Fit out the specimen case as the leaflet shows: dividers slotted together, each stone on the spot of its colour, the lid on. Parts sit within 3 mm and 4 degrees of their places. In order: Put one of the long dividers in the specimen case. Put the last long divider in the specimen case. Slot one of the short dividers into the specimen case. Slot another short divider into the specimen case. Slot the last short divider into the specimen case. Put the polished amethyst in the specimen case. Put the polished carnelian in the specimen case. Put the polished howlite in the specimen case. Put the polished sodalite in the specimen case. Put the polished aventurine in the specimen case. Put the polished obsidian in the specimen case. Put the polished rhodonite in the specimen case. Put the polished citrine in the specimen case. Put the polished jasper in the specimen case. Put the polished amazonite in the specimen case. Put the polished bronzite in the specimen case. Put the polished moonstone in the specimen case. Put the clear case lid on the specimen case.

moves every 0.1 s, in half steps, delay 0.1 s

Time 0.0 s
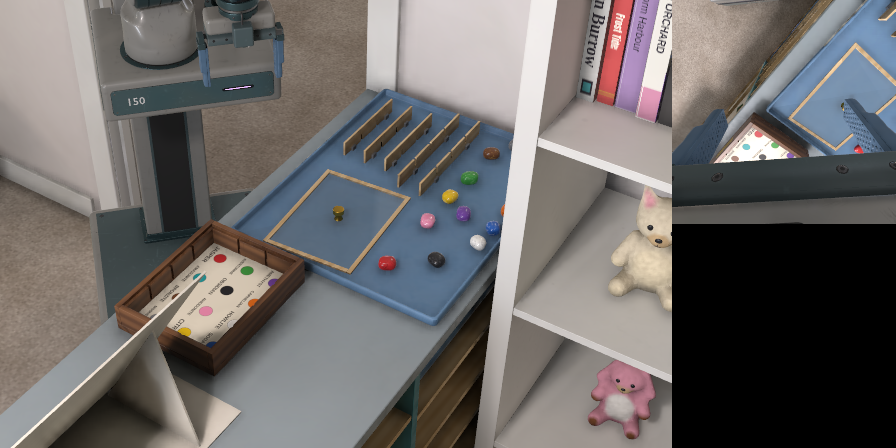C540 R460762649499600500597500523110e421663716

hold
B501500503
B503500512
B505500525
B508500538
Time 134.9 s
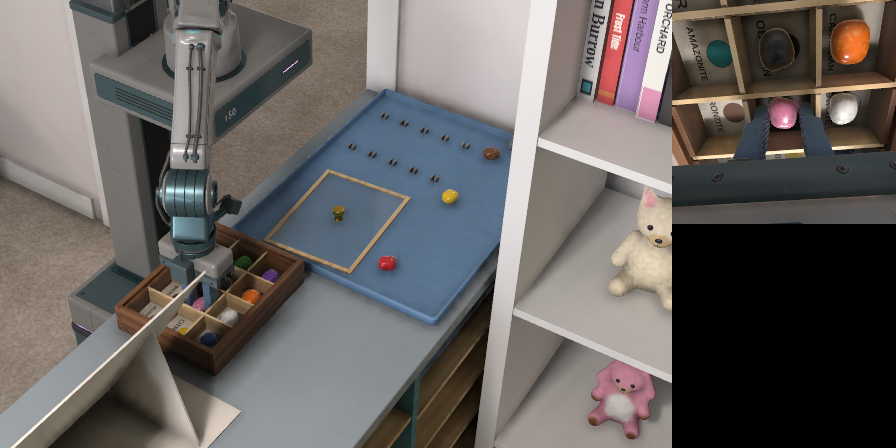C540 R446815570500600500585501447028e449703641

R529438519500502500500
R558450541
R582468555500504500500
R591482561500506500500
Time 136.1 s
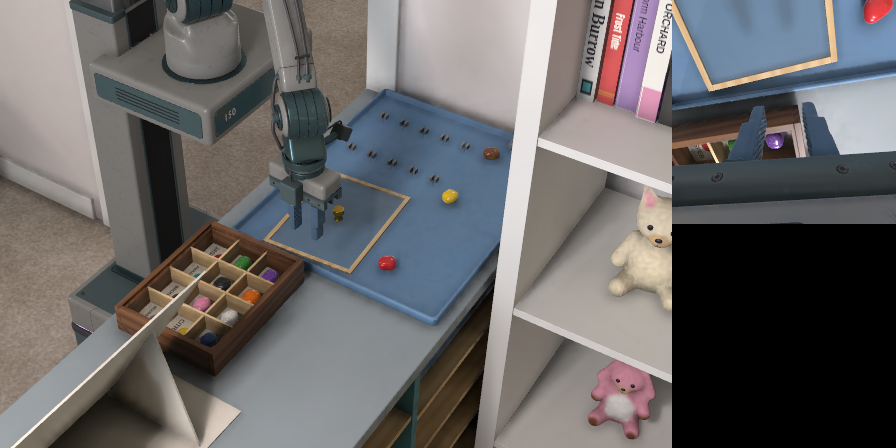C540 R492802601500600500579500438034e472686666

R596500564502508500500
R596500564502506498500
R596500566500506498500
R594500564500506500500
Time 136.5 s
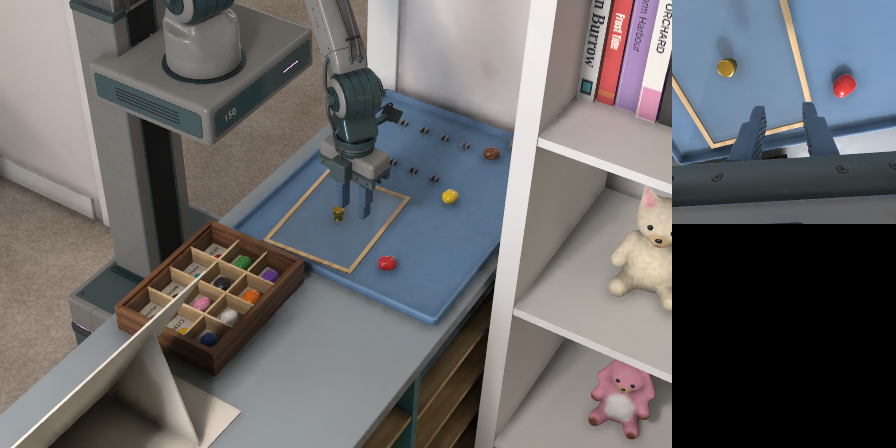C540 R512802614500600500576500435034e481686674

R596500566500506500500
R596502564500508500500
R596504564500508500500
R594506564500506500500
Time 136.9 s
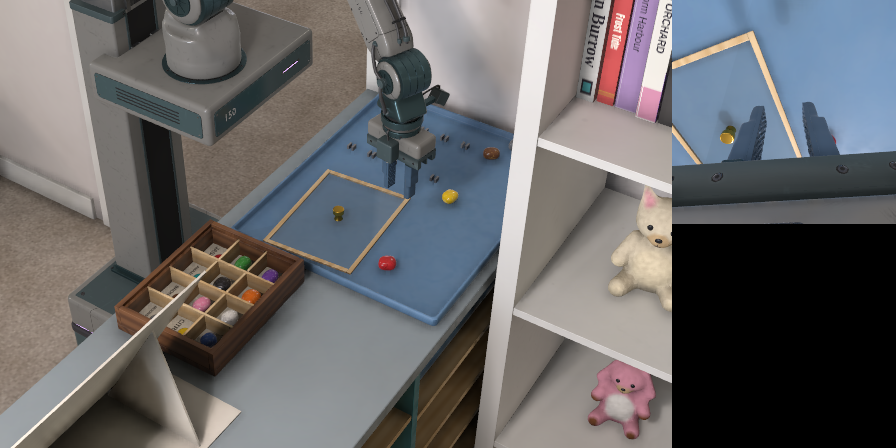C540 R534802629500600500571500430034e490688682

R587512558500504498500
R572518550
R551520534
R529520519
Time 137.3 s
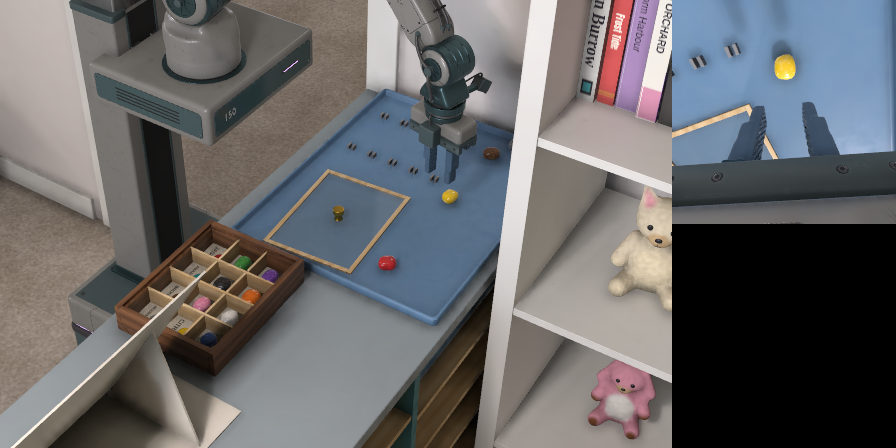C540 R548805639500600500570500429034e498692687

R511512508
R502506502500502500500
R500500500
R500500500500500500500
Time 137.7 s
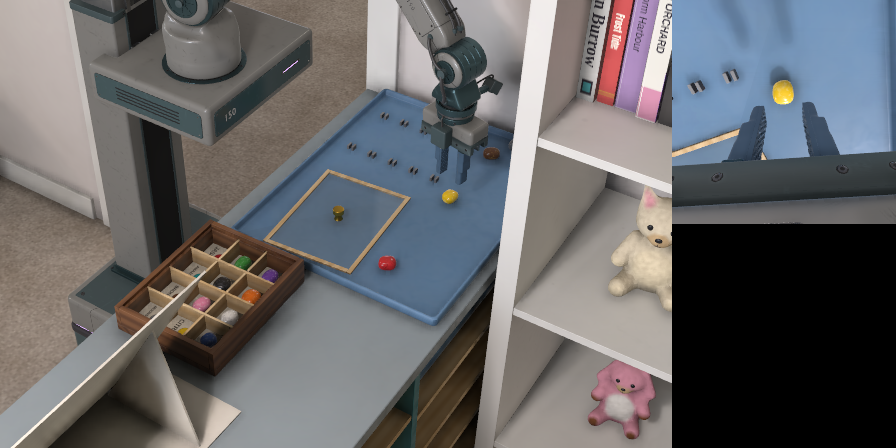C540 R550807641500600500570500428034e499694687

R500502500
R500516500500500500500
R500532500500502500500
R500550500
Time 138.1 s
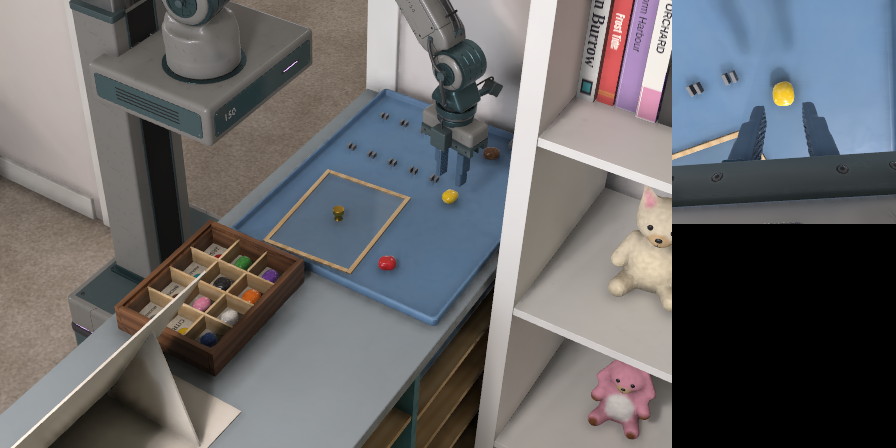C540 R550810641500600500569500428034e501695686

R498556500500502500500
R498550500500502500500
R500536500
R500518500
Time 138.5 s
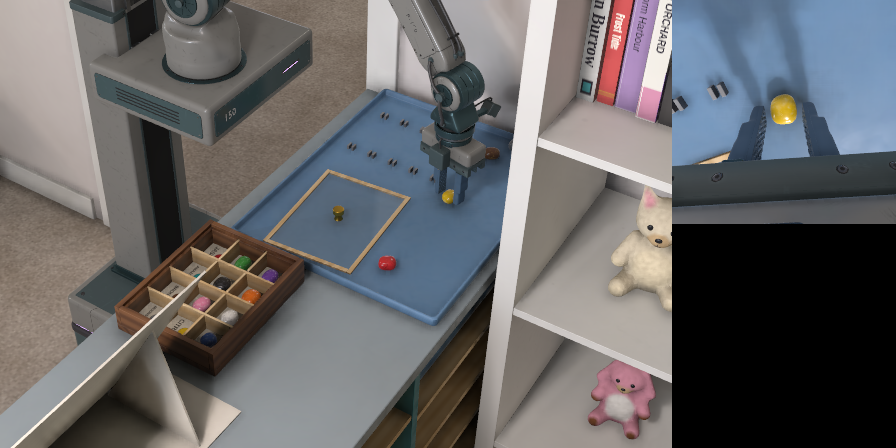C540 R550820641500600500569500427034e504700684

hold
hold
R500498500500500500487
R500500500
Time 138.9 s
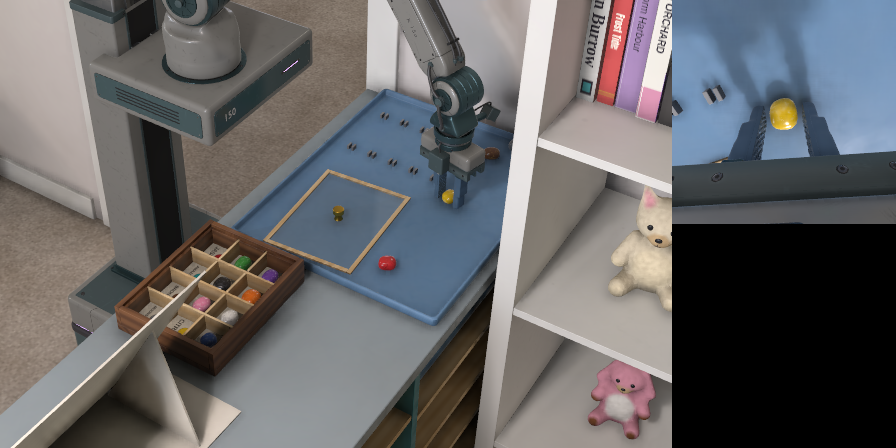C540 R550821641500600500569500427032e504701684

hold
R500500500500500500496
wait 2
R500494500
R500488500
R500480500
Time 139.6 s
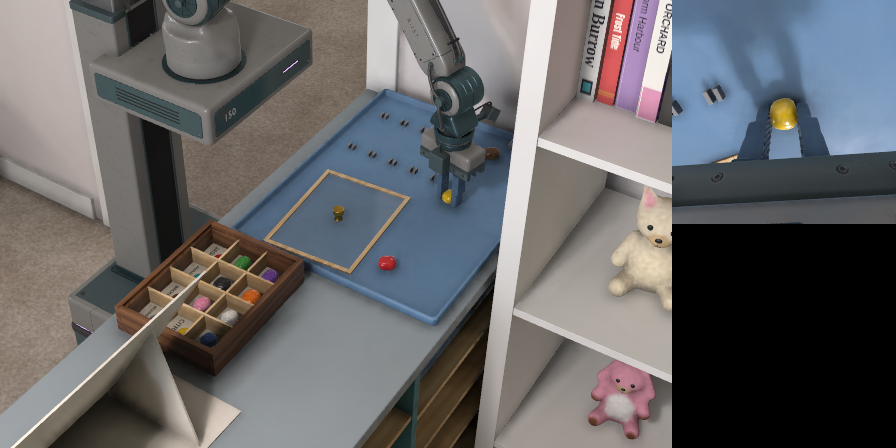C540 R550820641500600500569500427023e504700684

R496470499
R482446487
R462426473500498500500
R435430452500496500500
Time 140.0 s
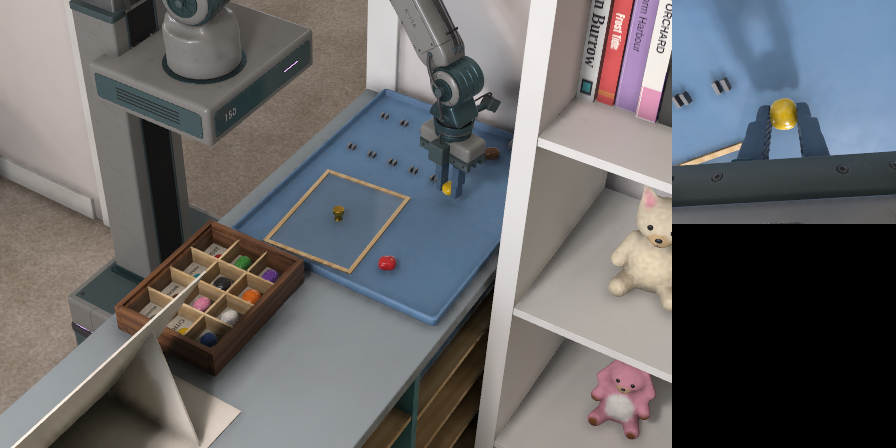C540 R548812639500600500569500427023e499694685

R419452441500494500500
R409474431502494500500e444474461
R405486430502494500500e447482458
R403494428500494502500e451488457
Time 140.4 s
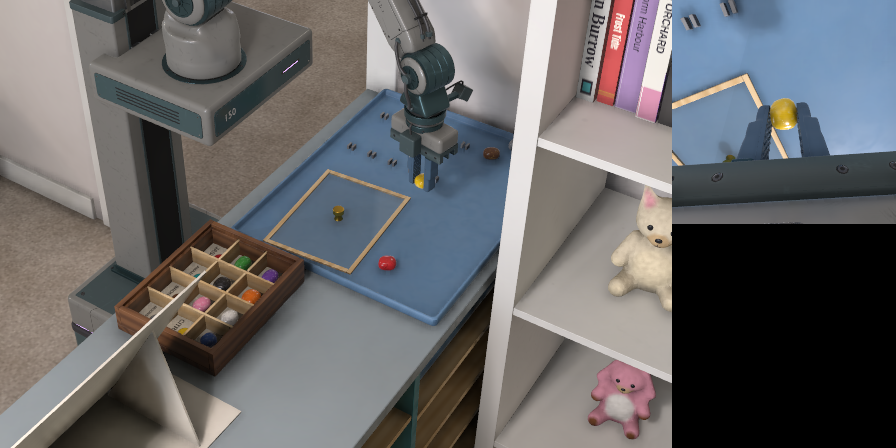C540 R532803627500600500572500430023e488688678

R403498428500494502500e456494460
R403498428500492500500
R403500430500492500500
R403500430500494500500
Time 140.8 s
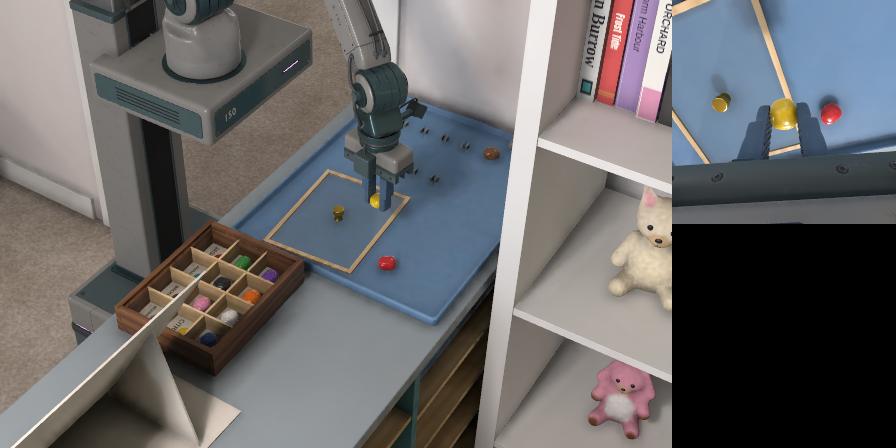C540 R512803612500600501575500434023e479687670

R405500430500494502500
R403500428500494500500
R403500428498494500500
R403500430498494500500
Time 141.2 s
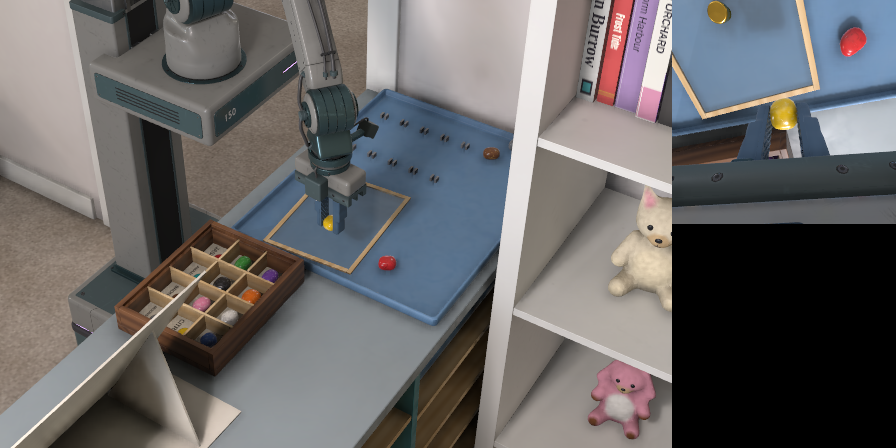C540 R492803598500600501578500437023e470689661

R405500430500492502500
R405500430500492500500
R403500428500494500500
R403500430500494500500
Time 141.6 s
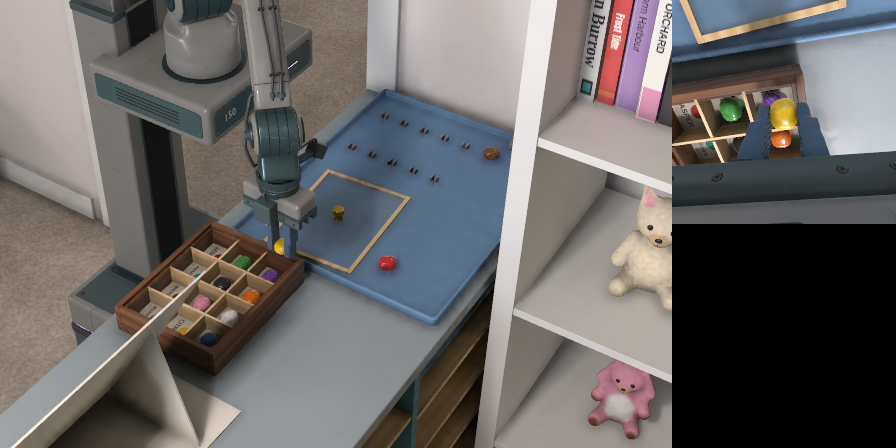C540 R473803584500600501581500441023e460693652

R403500430500494502500
R403502430498494500500
R405504430498494500500
R410508435500494500500
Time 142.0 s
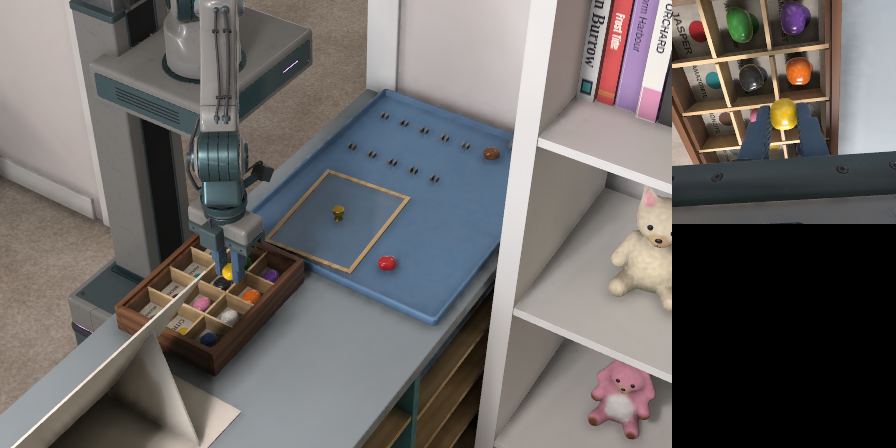C540 R451803567500600500584500445023e450701643

R423512443
R446516460
R468516476
R488510490
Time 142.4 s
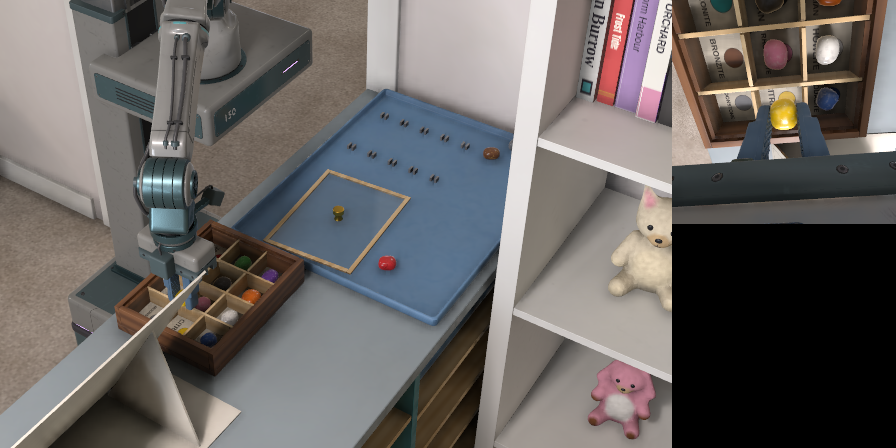C540 R439805559500600501585501447023e444709637

hold
R500500500
hold
R500502500
R500510500
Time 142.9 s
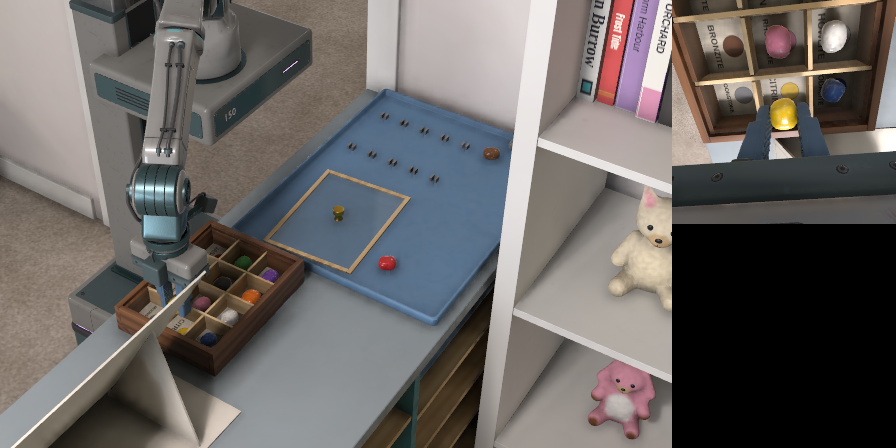C540 R438807558500600501585501447023e444709636

R500520500
R500532500
R500538502
R500538502
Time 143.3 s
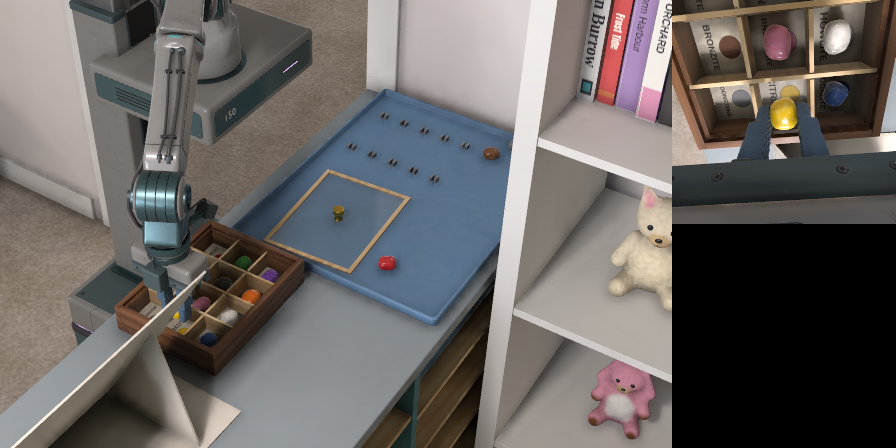C540 R438811558500600501585501447023e444712635

R500536500
R500528500
R500518500
R500508500
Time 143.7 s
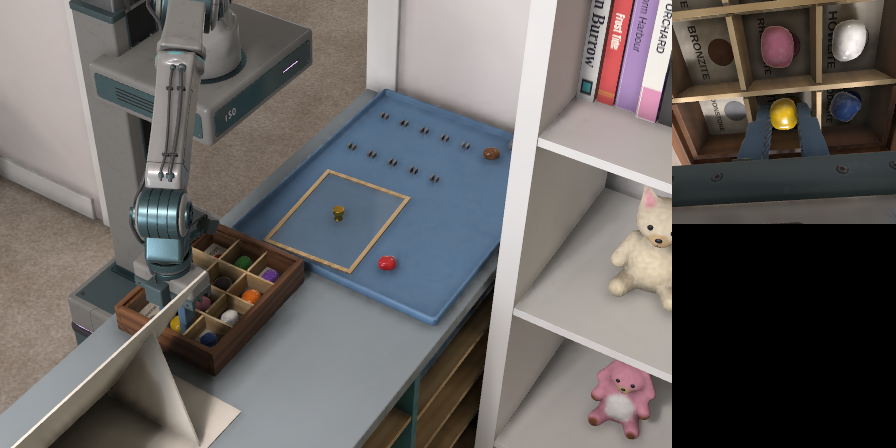C540 R438818558500600501585501447023e444715633

hold
hold
hold
R502502500500500500510
R502502500500500500504
